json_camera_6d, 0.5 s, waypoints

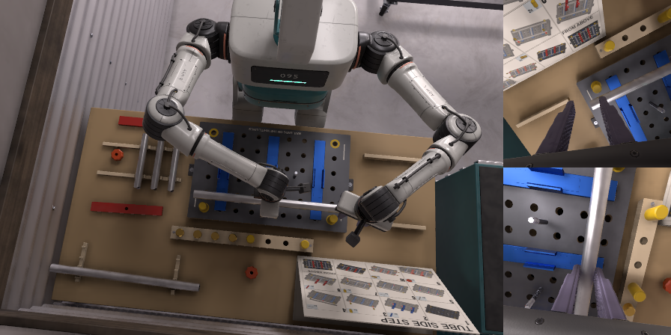R 52 102 1201, 0 24 97, -10 97 -24, 25. L 271 139 1091, 1 24 97, -91 -40 11, 43. Base. Camera 2110, -1 -24 -97
{"right": {"position": [0.052, 0.102, 1.201], "rotation": [0.995, 0.101, -0.027, -0.104, 0.966, -0.235], "gripper": 0.025}, "left": {"position": [0.271, 0.139, 1.091], "rotation": [-0.417, 0.883, -0.215, -0.909, -0.404, 0.106], "gripper": 0.043}, "base": [0.000, 0.000, 0.000]}

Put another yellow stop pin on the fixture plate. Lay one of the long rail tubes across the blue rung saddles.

{"right": {"position": [0.052, 0.107, 1.226], "rotation": [0.995, 0.100, -0.028, -0.103, 0.966, -0.236], "gripper": 0.000}, "left": {"position": [0.271, 0.138, 1.090], "rotation": [-0.417, 0.883, -0.216, -0.909, -0.404, 0.105], "gripper": 0.043}, "base": [0.000, 0.000, 0.000]}
